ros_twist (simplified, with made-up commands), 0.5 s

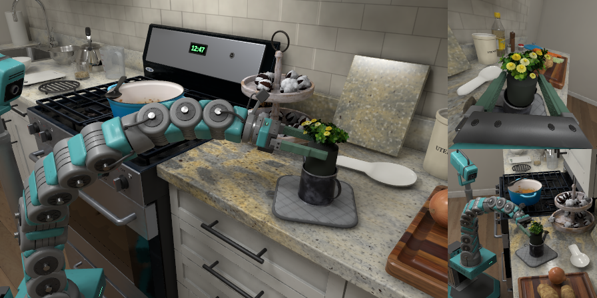R 774 -76 1058, 94 -28 -18, -28 -96 2, 69. Camera 527 -762 1405, 4 89 -45, 100 -5 0

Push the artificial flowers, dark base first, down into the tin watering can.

twist: {linear: {x: 0.001, y: -0.001, z: -0.003}, angular: {x: -0.01, y: -0.01, z: 0.00}}
gripper: {position: 0.054}
